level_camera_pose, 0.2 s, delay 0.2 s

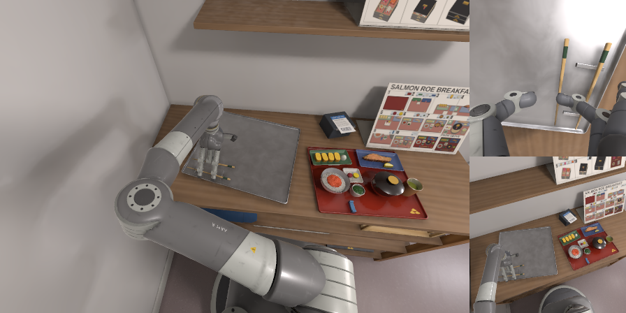R -91 728 520, 0 100 0, -22 0 -97, 33, tips 0 -31 156, 30 125 156, 0 25 160, -30 124 157. Base. Camera 766, 0 82 57, 100 0 0
R477682380500600500478500403033t500500500i500500500m500500500r500500500 B500500500

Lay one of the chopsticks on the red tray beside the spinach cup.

R473682378500600500477500403020t500507501m500495500
